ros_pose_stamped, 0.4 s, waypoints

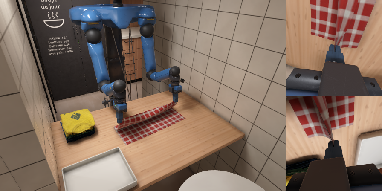R 548 -233 117, 17 -12 -98, 98 7 16, 2. L 503 233 103, 19 1 -98, -98 -6 -19, 3. Base. Camera 1379 -525 829, -75 41 -52, 48 88 1
right_pose: {position: {x: 0.5484, y: -0.2332, z: 0.1174}, orientation: {x: 0.681, y: 0.724, z: 0.013, w: 0.104}}
right_gripper: {position: 0.0020}
left_pose: {position: {x: 0.5029, y: 0.2325, z: 0.1025}, orientation: {x: -0.726, y: 0.681, z: -0.067, w: 0.068}}
left_gripper: {position: 0.0030}
base: {forward: 0.0000, left: 0.0000, turn_left: 0.000}

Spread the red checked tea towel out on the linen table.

right_pose: {position: {x: 0.5871, y: -0.2308, z: 0.0838}, orientation: {x: 0.683, y: 0.728, z: -0.042, w: 0.045}}
right_gripper: {position: 0.0002}
left_pose: {position: {x: 0.5353, y: 0.2351, z: 0.0750}, orientation: {x: -0.729, y: 0.684, z: -0.017, w: 0.022}}
left_gripper: {position: 0.0056}
base: {forward: 0.0000, left: 0.0001, turn_left: 0.000}
